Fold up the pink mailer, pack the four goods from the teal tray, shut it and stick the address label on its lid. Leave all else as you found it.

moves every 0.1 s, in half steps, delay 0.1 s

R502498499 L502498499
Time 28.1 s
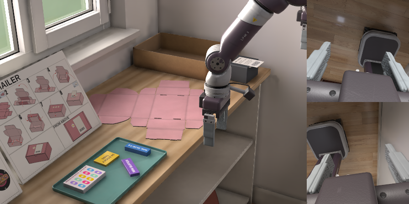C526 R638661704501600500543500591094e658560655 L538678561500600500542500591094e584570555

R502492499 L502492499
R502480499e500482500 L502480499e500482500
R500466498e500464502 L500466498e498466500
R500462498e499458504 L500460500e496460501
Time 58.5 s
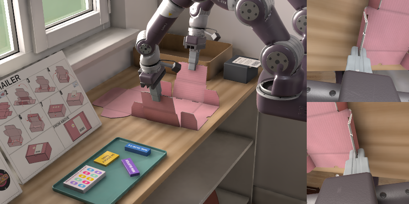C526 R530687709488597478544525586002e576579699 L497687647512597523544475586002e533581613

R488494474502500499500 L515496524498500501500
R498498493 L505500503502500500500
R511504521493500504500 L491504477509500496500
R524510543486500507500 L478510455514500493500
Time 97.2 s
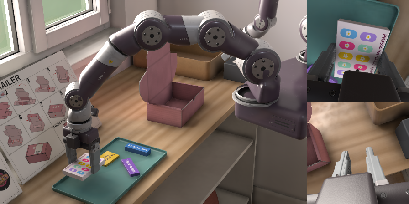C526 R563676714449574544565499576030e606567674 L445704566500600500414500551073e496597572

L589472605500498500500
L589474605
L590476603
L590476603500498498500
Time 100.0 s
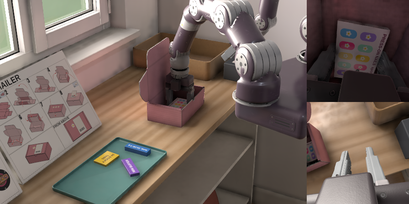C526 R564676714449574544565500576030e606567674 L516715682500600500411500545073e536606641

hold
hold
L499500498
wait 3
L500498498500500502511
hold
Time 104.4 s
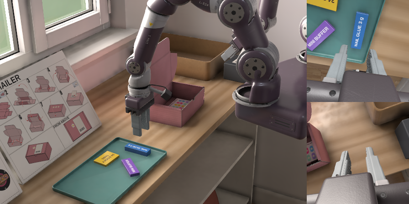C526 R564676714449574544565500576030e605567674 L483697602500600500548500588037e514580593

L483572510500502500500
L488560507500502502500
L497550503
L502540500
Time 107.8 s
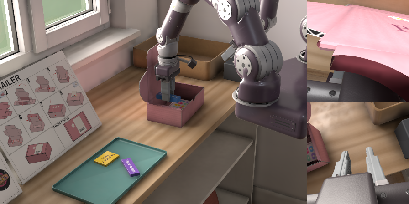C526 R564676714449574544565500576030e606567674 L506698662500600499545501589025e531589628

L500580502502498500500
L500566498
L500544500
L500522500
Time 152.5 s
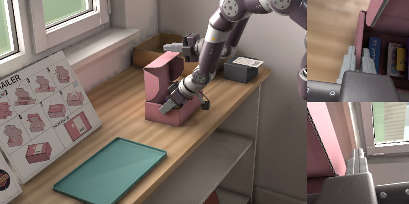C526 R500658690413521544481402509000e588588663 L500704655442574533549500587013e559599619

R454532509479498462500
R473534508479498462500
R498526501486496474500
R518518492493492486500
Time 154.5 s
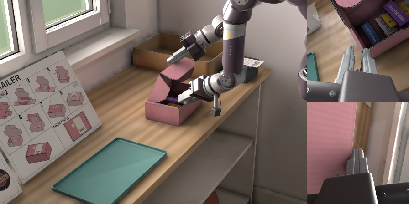C526 R507670685419558497442419498000e593580677 L518689645436555554576556533016e563589609

R515516491500490494500 L519494490476554537500
R515516491501490496500 L521494491478554538497
R515518491501490496500 L521496489478552538500
R517520490501490494500 L521496489476552537500
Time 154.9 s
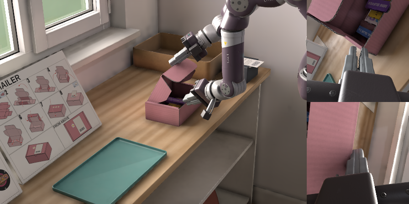C526 R509671684420559491441419494000e593580679 L522688642445550567563578493008e559591601

R519526488500490492500 L519496488476552539500
R522528487500488492500 L521496491476552537492
R517518490501490494500 L521494499480546532500
R517516490501492494500 L518492509485538527500
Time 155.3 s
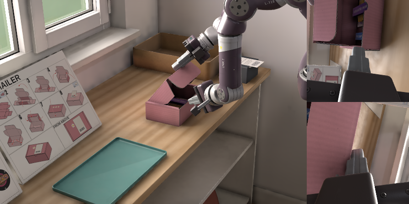C526 R512675682423563486438422489000e592581680 L526688641459549576532587461000e557591595

R515514491501494494500 L513488530496522517500
R512512495 L510482552504508509500
R511512497501500496500 L509480562507502504500
R511512497 L507480564507500504500
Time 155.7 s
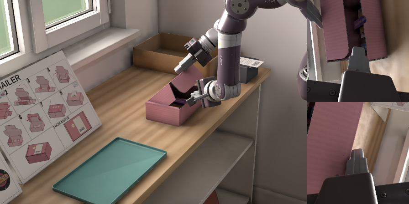C526 R514678681426565485436424487000e592581680 L528685650462546580520589458000e560590600

R512512495501500496500 L507480564509500504500
R510510494 L508480558507500504500
L505486536
L503494513502500500500
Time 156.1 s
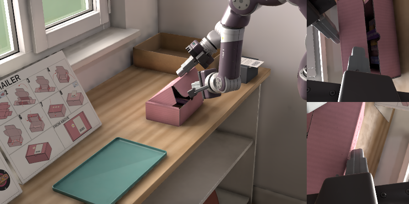C526 R516680680427566485435425487000e592582679 L529682661461542582518591462000e563590607

R502500499
hold
hold
hold
R504500499 L504510516
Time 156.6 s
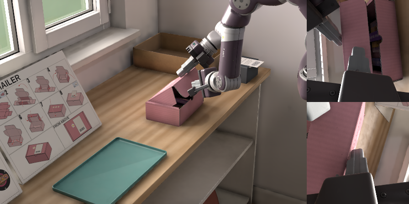C526 R516680680427566485435425487000e592582679 L529682661461541582518591463000e563590607

R506502500500502498500 L505522530500502500500
L505528538
R506502501500502498500 L503528536500502500500
R506500500500502500500 L495524528
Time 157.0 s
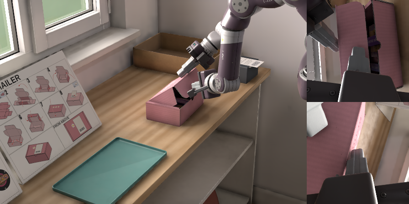C526 R516680680427567486434426488000e592582679 L529686668462541583518591463000e564596612

R507500498 L485520517
L481518510
R502500499 L482518506
R502500499 L483520504
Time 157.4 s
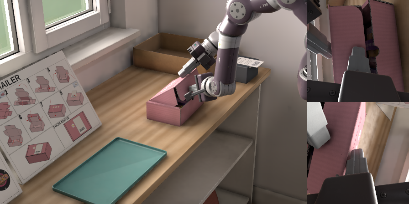C526 R517681680427567487434426488000e592582679 L526691671463541583517591463000e562601614

L483518502
L490510500
R502500499 L498504500
R507512496 L502500499
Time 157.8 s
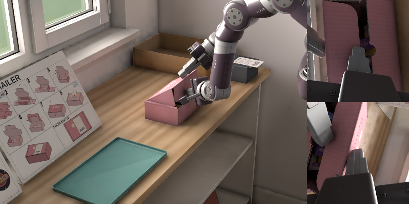C526 R517681680427567486434426488000e592582679 L523694672462541583517591463000e561604614

R514526493 L507498498
R516538492 L507496498
R516538494 L506496493
R511524497 L512490468
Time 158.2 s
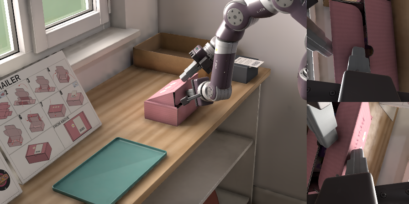C526 R519686679427567486434425488000e591587679 L525695671462542583518591462000e561604613

R509512498 L519484439
L526484420
L525484424
L516490452
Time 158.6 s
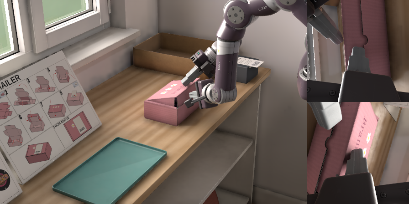C526 R520688678427567486434426488000e591587679 L528692659462541583518591463000e559600605

L506496483
L503500497500502500500
hold
hold
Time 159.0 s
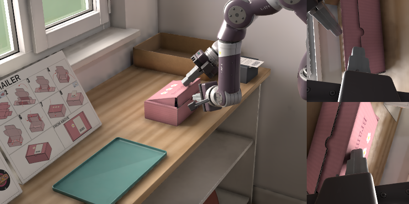C526 R520688678427567486434426488000e591587679 L530691655463541583517591463000e559599603

R506510501502504500500
R510522500502506500500
R511528497 L502498500
R510528492500502500500
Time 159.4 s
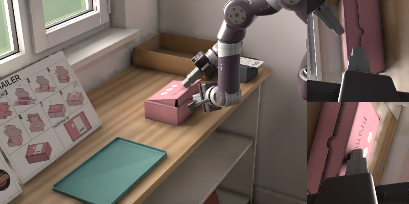C526 R521691678427567488434426489000e590590678 L530691654463541583517591463000e559599603

R505524489500502500500
R503524486
R502520490
R503518497
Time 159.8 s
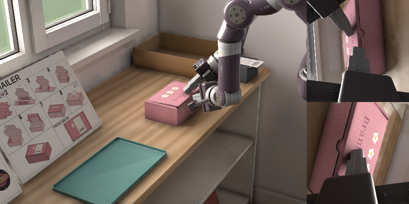C526 R522697676426567489434426490000e589595677 L530691655463541583517591463000e559599603

R502510499
hold
hold
R502484499
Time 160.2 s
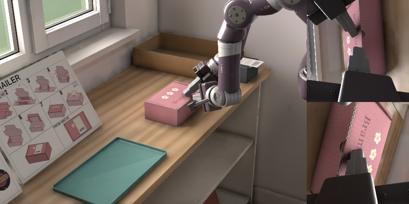C526 R522698676426567489434425490000e589596677 L530691655463541583517591463000e559599603

R508462500
R538442512
R576438525500500500510
R601448543501508502506 L495494497497500495500
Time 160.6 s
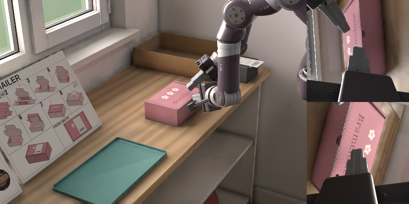C526 R530688678427567489434426490000e594585679 L530691654463541583517591463000e559599603

R607466559500516506509 L485490494493498488500
R609484576501524511500 L476486490490498483500
R613494586503528511509 L472484489488498481500
R616496590503532511500 L470484486487498478500
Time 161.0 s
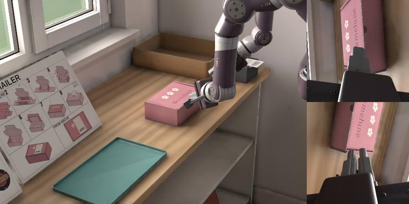C526 R552684693422563501437422499012e605580688 L525689653467550580527586457000e557593601

R620496591503532513504e557516576 L468482486487498478500e496476493
R620496591503532513500 L470482486487498478500
R618498591505532514505 L470482486487498478500
R618498591505534514500 L473484485487498478500
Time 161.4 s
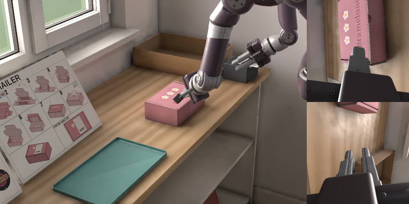C526 R576684712419555520446417510021e620584705 L519686650475562575541577451000e556586598

R620498591503534513504 L470482486487498478500
R620496589503534513500 L470482486487498478500
R620496589503532511505 L471482485487498478500
R618496589503532511500 L471482485487498478500
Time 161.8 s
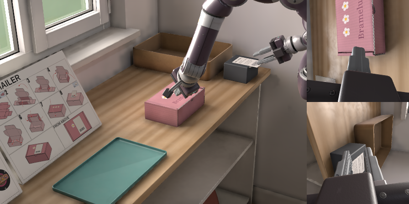C526 R601683730421547539457412520030e645588717 L512683647484572568553564445000e552580597

R613496584503530511500 L473482485486498480500
R573498553504520507500 L484490490
R530498522 L495496495497500495500
hold
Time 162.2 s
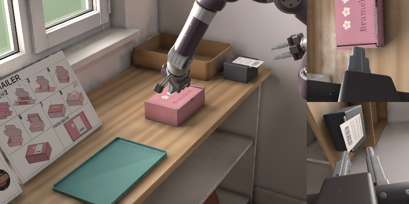C526 R616683742425542551465409524030e661591720 L509680645491577563559555442000e550578597

R500496500500502500500
hold
R502498499
hold
hold
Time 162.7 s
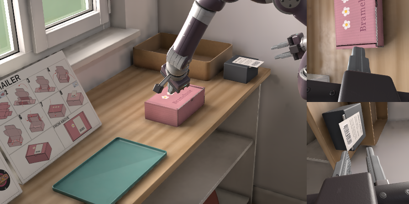C526 R616683742426543551465409524030e661591720 L508680645491577563559555441000e550578597

hold
hold
R500498498 L501498496
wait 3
R489516503509498513500
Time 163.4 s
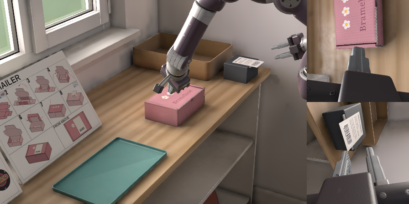C526 R616683742426543551465409524030e661591720 L508680645491577563559555441000e550578597

R478536507518498527500
R474546506522496534500
R476546504522496534500
R476544504522498534500
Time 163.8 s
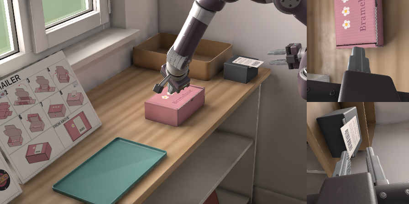C526 R611692744417518553485402510030e660614723 L508680645491577563559555441000e550578597

R477542502523498532496
R474526506514498520500
R470512511506500508493
R469502517
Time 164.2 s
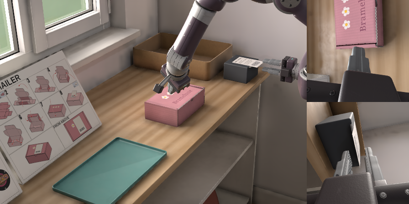C526 R605698747415500553500400500022e655631722 L508680645491577563559555441000e550578597

R471500518
R481500510
hold
hold
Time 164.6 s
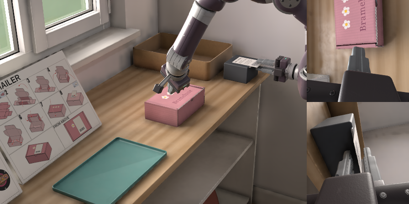C526 R601698749415500553500400500022e650631722 L508680645491577563559555441000e550578597

R502496499500500500478
hold
hold
hold
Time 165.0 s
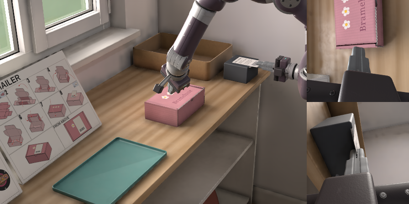C526 R601698749415500553500400500000e650630722 L508680645491577563559555441000e550578597

hold
R503488497
R505476495
R510464492
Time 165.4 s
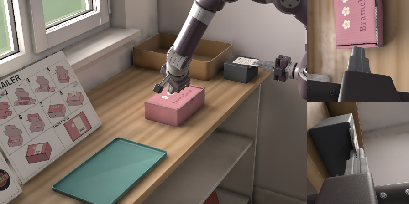C526 R601696749415500553500400500000e651628722 L508680645491577563559555441000e550578597

R513456491
R512452493
R510454492
R507470496
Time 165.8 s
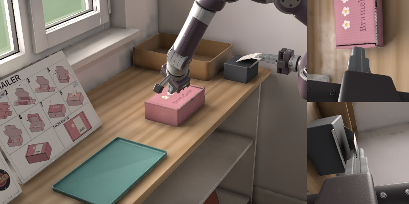C526 R604687748416500553500400500000e653619722 L508680645491577563559555441000e550578597

R503486497
hold
hold
R463498468
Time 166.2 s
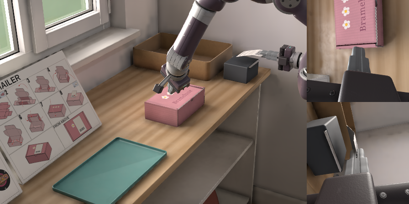C526 R604686747415500553500400500000e653618722 L508680645491577563559555441000e550578597

R425496436500500498500
R405496419e370500466
R405494419500498498500e363500447
R407496419e375496415 Le500500502
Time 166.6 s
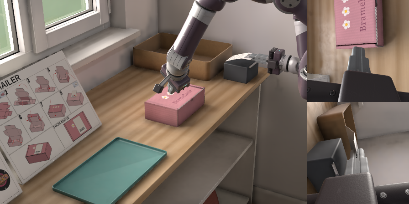C526 R586685733415501553499400500000e630618715 L508680645491577563559555441000e550578597

R409494420500498500500e387490390 L502498499e502500500
R411494420e399488384
R408494422500498498500
R406496421
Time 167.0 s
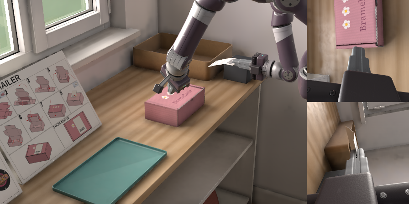C526 R566684717414502552498400501000e608616692 L508680645491577563559555441000e550578597

R408496424
R406496421499498498500
R408496422 L501498502
R416498422 L493500519
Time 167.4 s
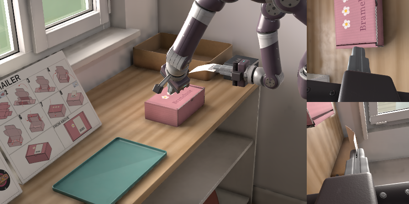C526 R546684701414503551498400501000e596614671 L508680645491577563559555441000e550578597

R426504418497500497500 L481502536
R430508417 L470504554
R434510416497498495500 L466504564500502500500
R439512415 L465504568
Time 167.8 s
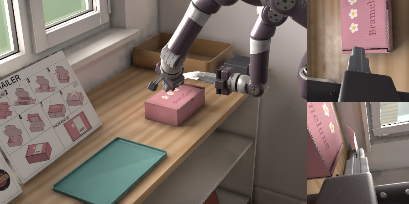C526 R530685683414505551496400503000e592616654 L502682655492577563559555441000e548583603

R444510420497500495500 L466504564501502502500
R463506448 L479500542
hold
R502498499500498500500 L501496502
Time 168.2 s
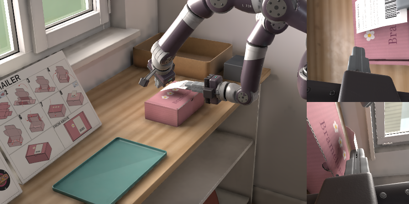C526 R522687672414507551494400504000e591618646 L497682664492577564558555441000e546589607

hold
L503500505
R501506502 L509508523
R500512502 L515516541
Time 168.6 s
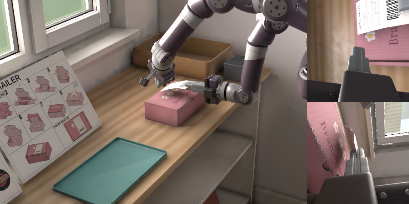C526 R522687672414507551494400504000e591618646 L498683665492576564558556441000e547589608

R500516502 L520522550
R500516502 L520522552
R502516500 L520522552500500500500
R502514500500502500500 L520522552
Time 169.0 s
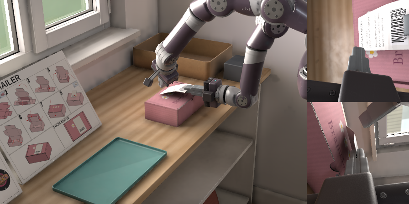C526 R522691672414507551494400504000e591622646 L501688676492577564558555441000e548595615

R502516500 L520522552
R500516502 L519522550
L513524532
R502502500 L505526512
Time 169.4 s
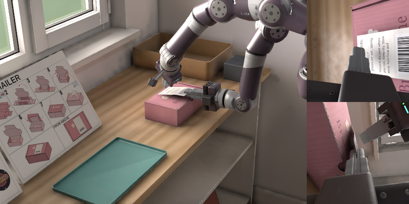C526 R521694673415507552494400504000e591625646 L504694686492577564558555440000e550601621

L502526499
L503524497
L502516499
R504498499500500500510
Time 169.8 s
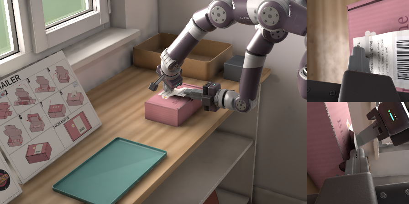C526 R521694673415507552494400504000e591626647 L504697686492576564558556441000e550605621

R504496499500500500508 L502512499498500500500
R502494500
R500494500500500500507 L502512499
R502494499
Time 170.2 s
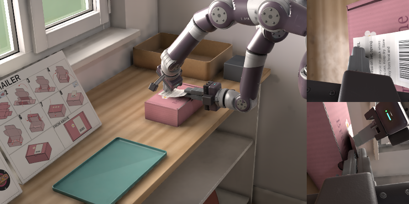C526 R522694672415507552494400504014e591625646 L504697686492576564558556441000e550605621

R521494489
R540492479500500500503
R550490480500500498500
R551488492497500495514
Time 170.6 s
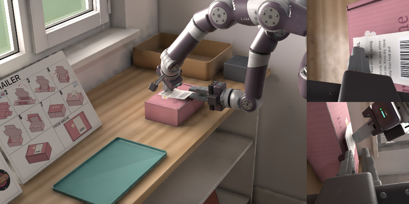C526 R528692669415508551493400504016e593622643 L504697686492576564558556441000e550605621

R555480528489500485500
R560468564484500473515
R566462584479502468500
R567462587480502466515 L502512499498500500500
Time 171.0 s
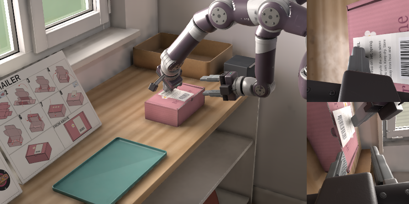C526 R541687679417527549477404514045e595604651 L504697686492576564558556441000e550605621

R565464586480502466500
R563466579481502469500 L502510499
R541478551486502480500 L502498499
L507486496
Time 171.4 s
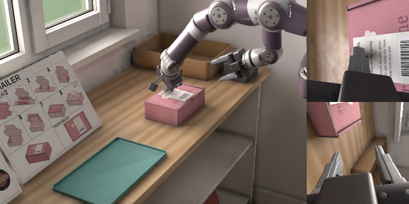C526 R553681694425549544458413526060e600584667 L504697686492576564557556440000e550605621

L532484479
R502496499 L557490463
L551502469
L524512487
